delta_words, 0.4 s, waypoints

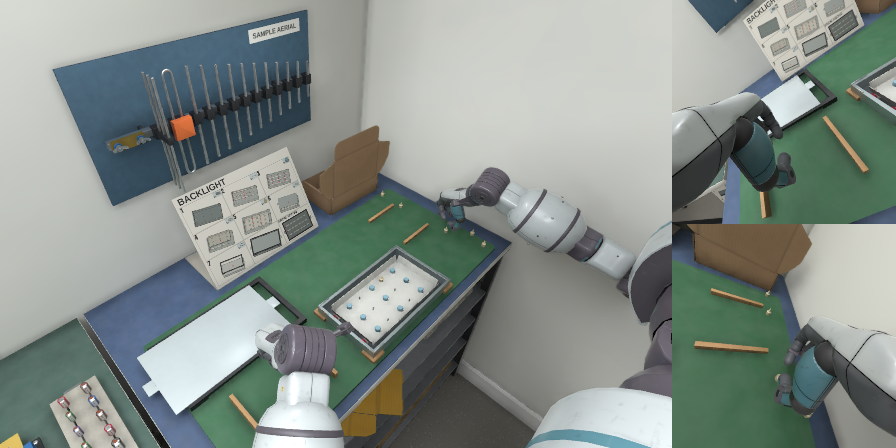R 379 881 1026, -1 100 -1, -28 0 96, 7, tips 24 39 133, 26 78 135, 9 54 92. L -109 833 479, 0 100 1, 71 0 -71, 16, tips 24 -33 133, 26 -84 135, 8 -55 93. Base. Camera 1783, 1 65 76, 100 -1 0

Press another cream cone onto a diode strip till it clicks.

R right 13 down 9 away 11 cw 6 close 1t500500500i500500500m500500500 L right 0 close 1t500500500i500500500m500500500 B500500500
